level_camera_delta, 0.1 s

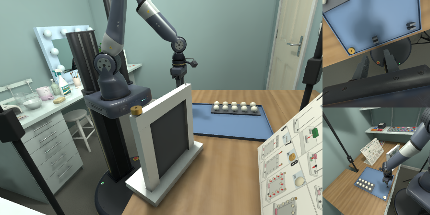R 66 298 833, -3 100 0, -40 -1 -92, 38. Base. Camera 454, -5 43 90, 99 12 0

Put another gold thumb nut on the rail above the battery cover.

R506512520501482500500 B500500500
